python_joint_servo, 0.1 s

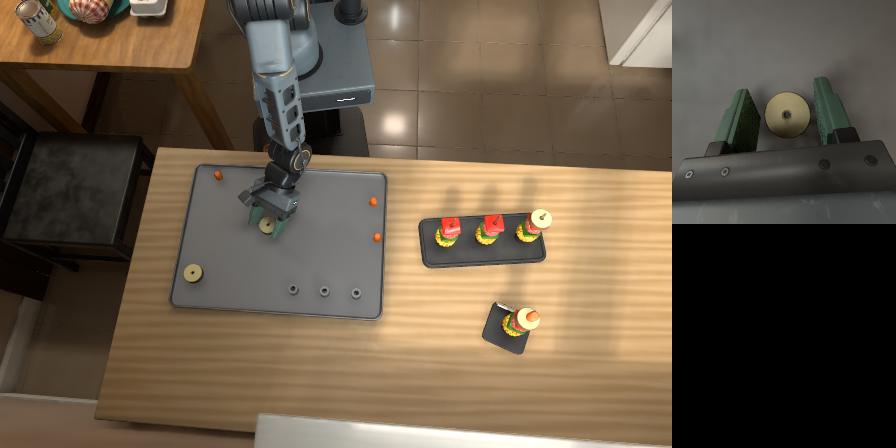R joints 4 35 131 -136 35 -13, 489 -103 871, 57 -43 -70, -61 -79 0, 52. Torso joints 522. Camera 882 50 1865, -35 1 -94, 12 99 -4
arm.servo_j([0.067, 0.614, 2.293, -2.380, 0.610, -0.223])
arm.gripper.move(0.052)
torso.move(0.522)

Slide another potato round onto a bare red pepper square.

arm.gripper.move(0.032)
